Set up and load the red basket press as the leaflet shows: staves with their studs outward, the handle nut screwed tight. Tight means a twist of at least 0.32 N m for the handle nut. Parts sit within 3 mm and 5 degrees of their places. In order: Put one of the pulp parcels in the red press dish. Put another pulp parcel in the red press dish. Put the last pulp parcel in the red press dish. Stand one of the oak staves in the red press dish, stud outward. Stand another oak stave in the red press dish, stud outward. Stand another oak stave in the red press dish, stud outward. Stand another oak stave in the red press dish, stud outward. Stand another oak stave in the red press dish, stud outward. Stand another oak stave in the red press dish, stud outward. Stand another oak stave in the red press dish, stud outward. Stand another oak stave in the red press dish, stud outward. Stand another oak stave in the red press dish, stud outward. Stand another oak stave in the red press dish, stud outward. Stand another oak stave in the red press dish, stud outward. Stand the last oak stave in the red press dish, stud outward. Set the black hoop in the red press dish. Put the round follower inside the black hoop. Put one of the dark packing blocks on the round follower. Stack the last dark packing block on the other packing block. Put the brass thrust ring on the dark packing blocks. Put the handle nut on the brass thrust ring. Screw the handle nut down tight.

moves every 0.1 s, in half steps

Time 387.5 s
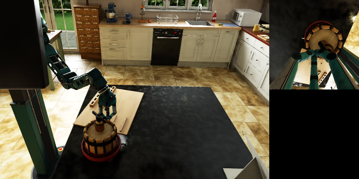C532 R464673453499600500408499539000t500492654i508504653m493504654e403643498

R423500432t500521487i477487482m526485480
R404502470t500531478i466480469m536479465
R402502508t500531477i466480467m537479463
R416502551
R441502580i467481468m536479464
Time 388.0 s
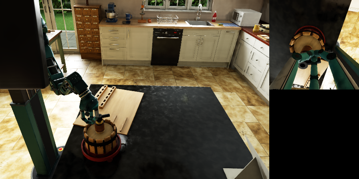C532 R442673446501600500408501539000t500494653i505503651m495503653e391653495

R480504597
R518504599
R557502582
R582502554
R596502516
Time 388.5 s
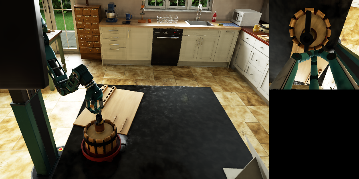C532 R448674467500600500408500539000t500494653i505503651m495503653e395660507

R594500479
R576500441
R548500415
R506500403
R469502405
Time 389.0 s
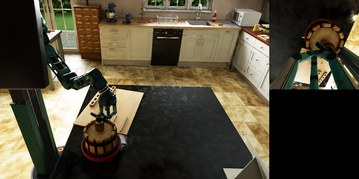C532 R464674453499600501408499539000t500494653i505503651m495503653e403644499

R432502424
R410500453
R402502497
R410502537
R434502572
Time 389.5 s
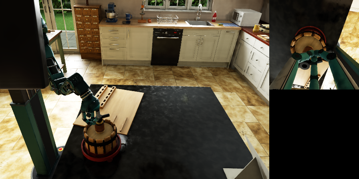C532 R443675445501600500408501539000t500494653i505503651m495503653e391653495

R464502593
R507504599
R544504588
R577502562
R594502531t500527481i469482473m534481469
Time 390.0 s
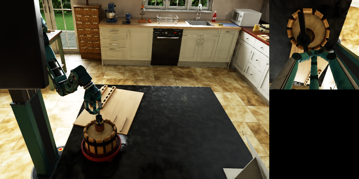C532 R446675466500600500408500539000t500494653i505503651m495503653e393661507

R596502490t500529479i468482470m535480466
R584500452t500530478i467481468m536479464
R557500420
R522500404
R479500403
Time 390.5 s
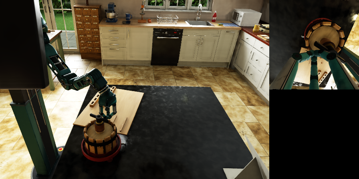C532 R464675454499600501408499539000t500494653i505503651m495503653e403645500

R444502416
R416502445
R404502481
R408502525
R423502561
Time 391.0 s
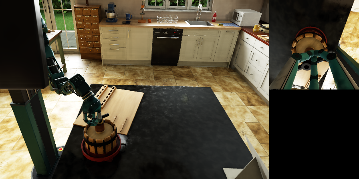C532 R445676444501600500408501539000t500494653i505503651m495503653e392652495

R453502587
R490502599
R534502593
R567504575
R590502541
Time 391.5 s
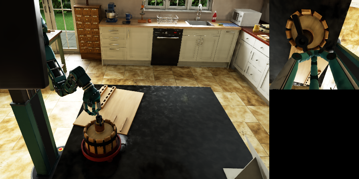C532 R443676464501600500408501539000t500494653i505503651m495503653e392662507

R598502503
R588500462
R569500431
R531500409
R495500399
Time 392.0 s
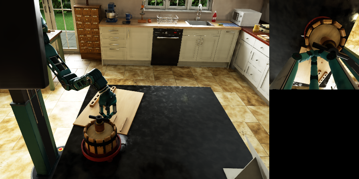C532 R464676456499600501408499539000t500494653i505503651m495503653e403647501

R455502410
R423502432
R404502473
R402502511
R418502551
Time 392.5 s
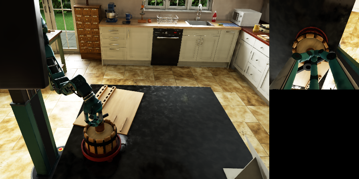C532 R446677443501600500408500539000t500494653i505503651m495503653e393651495

R441502574
R473502576
R498502561
R506502533
hold
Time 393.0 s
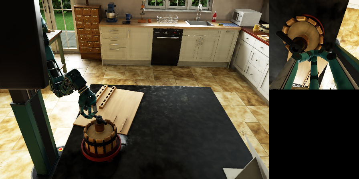C532 R438677458500600500408500539000t500494653i505503651m495503653e388662503

hold
R500500500
hold
R504500507
R507500510
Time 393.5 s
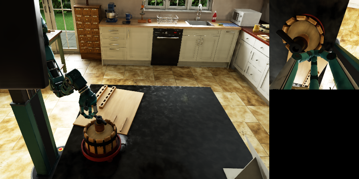C532 R439677459500600500408500539000t500494653i505503651m495503653e389662503

R505500511
R505500511
R505500511
R507500510
R507500510
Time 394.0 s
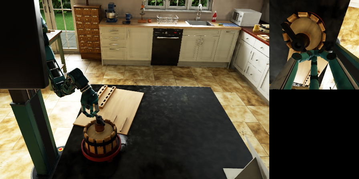C532 R440677461500600500408500539000t500494653i505503651m495503653e390662505

R507500510
R507500510
R510500510t500528480i469482472m534481468
R510500510t500530478i467481468m536479464
R510500510
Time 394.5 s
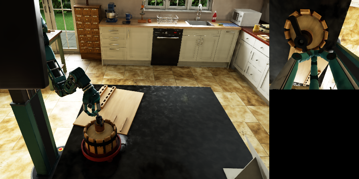C532 R442677464500600500408500539000t500494653i505503651m495503653e391662506

R511500509
R511500509
R510500507
R513500507
R515502507
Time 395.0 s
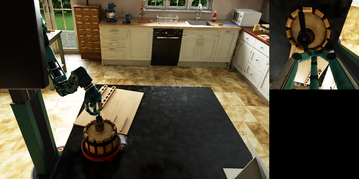C532 R444677465500600500408500539000t500494653i505503651m495503653e392662507

R515502507
R515502507
R503502500
R500502500
R500502500
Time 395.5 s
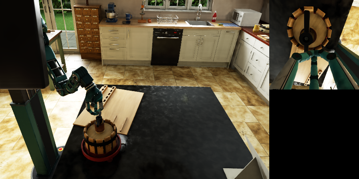C532 R445677466500600500408500539000t500494653i505503651m495503653e392662507

hold
hold
hold
R511502506
R521502510
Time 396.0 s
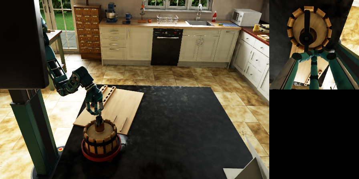C532 R445677466500600500408500539000t500495652i505503651m495503653e393662507

hold
hold
R513504504
hold
hold
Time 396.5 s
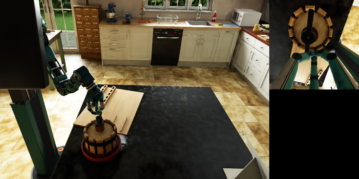C532 R446677467500600500408500540000t500495652i505503651m495503653e393662508

R517504506
R520504506
R520504506
hold
hold
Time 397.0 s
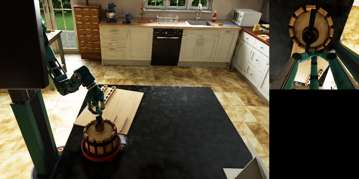C532 R447676467500600500408500540000t500495652i506503651m495503653e394661508

hold
R504506501t500525482i471483474m532481470
R493504498t500504493i490494490m512493487
R486498497t500478500i515509500m485509498
R485486495t500473501i525514502m475514500
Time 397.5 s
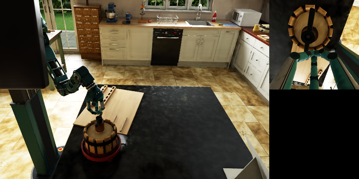C532 R446677467500600500408500539000t500491650i507504649m493504650e393662508

R485462495t500475502i524514503
R490442498t500476503
R491438506t500485501
R486446514t500497500i502501500
R477466522t500503500
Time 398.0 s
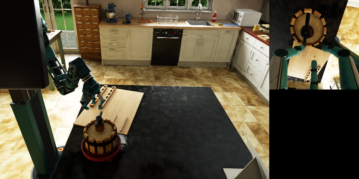C532 R442664468500600500408500539056t500460652i531518652m470517653e395657504

R473486524
R480498517
R493500507t500501500
hold
hold
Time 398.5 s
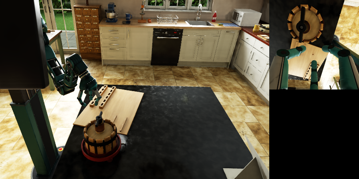C532 R438662471500600500408500539054t500464653i531518652m470517653e394658504

hold
hold
R511520537494482503500t500495500i505503500m495503500
R524542574491462506500t500489500i510506500m490506500
R529556600490450507500t500486500i512507500m487507500
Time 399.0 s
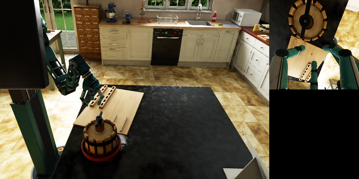C532 R441666478498600497404499527063t500460653i535520652m466520653e395662510

R526558608490446507500
R519558612489444505500
R511556612489444505500
R502554612490444504500
R497552612489442503500
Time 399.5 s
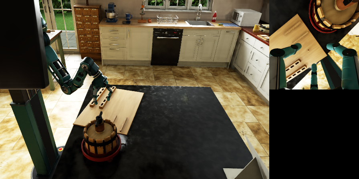C532 R445681507497599485403494477083t500450653i543525652m457525653e390673529

R489550613487440501500
R482550614489440500500
R474546614490438501500
R465542611490438498500
R456540610492436497500
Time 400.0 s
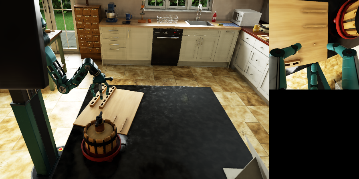C532 R440694537509596474430488430083t500450653i543525652m456525653e376682545

R447538607492434497500
R439534604490432496500
R432530599492432494500
R422526595493430493500
R416520586493430493500
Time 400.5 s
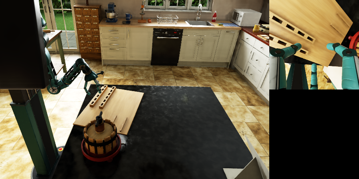C532 R424702564530593477483482403083t500450653i543525652m456525653e354687549

R414516575496432493500
R421512562497440494500
R451508536500464497500
R483502514500486500500
R501500501
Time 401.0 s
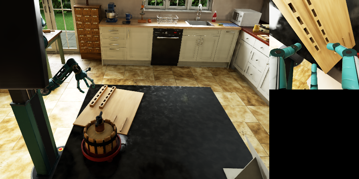C532 R409704577542590489523478405083t500450653i543525652m456525653e340686544

hold
hold
hold
R499504499
R499516499e499516499
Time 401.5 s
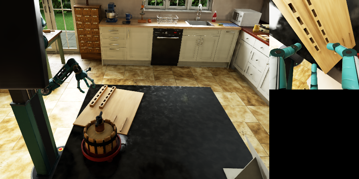C532 R409705577541591489523479405083t500450653i543525652m456525653e340686545

R500534500e499534499
R500548500e496544499
R501552501e494542497
R500548500e494542497
R500542500e497542500
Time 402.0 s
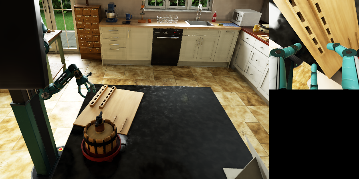C532 R409716577541591489523478405083t500450653i543525652m456525653e339696544

R500540500e500542500
R500538500e501542501
R500530500e506544503
Re507528504
hold
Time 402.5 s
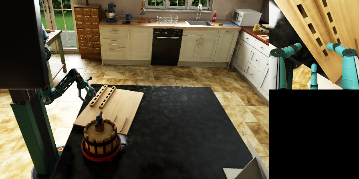C532 R409725577541591489523479405083t500450653i543525652m456525653e340706545

hold
hold
hold
R500502500
hold
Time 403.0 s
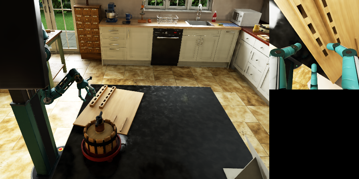C532 R409725577541591489523479405083t500450653i543525652m456525653e340706545

hold
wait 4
R504506499500500497500t500495500i505503500m495503500
R507514499t500490500i509505500m491505500
R506522500500500497500
R503526500
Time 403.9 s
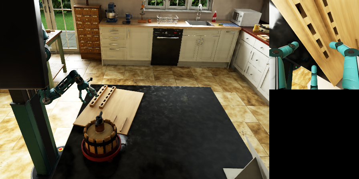C532 R410728577543590489522478405101t500441653i551529652m449530653e338706544

R500526500
R500524500
R500518500
R501514499
R506506497499500499500
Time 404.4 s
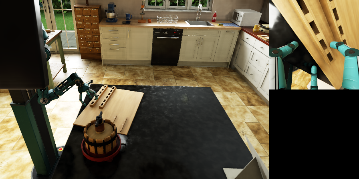C532 R411733577543590489523478405103t500440653i552530652m448530653e335705542

R513502496
R518500496500500497500
R518500496499500496500
R521500496499500493500
R528498492499500493500
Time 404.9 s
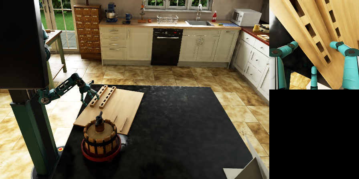C532 R414733576546588488521476405104t500440652i552530652m446531652e337706544

R543498489499500490500m502499500
R554500487497500489500
R564500486496500484500
R570498483496500484500m503499500
R574498482497500486500m503498501
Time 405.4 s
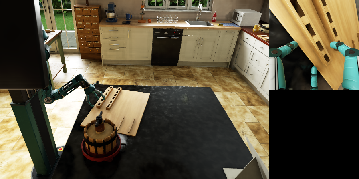C532 R428732573554583486519472406105t500439652i552530652m446531652e342706546

R578500480499500490500t500501500
R581500480497500491500
R581500480497500491500t500502500
R581500480499500490500m504498501
R581500480499500490500
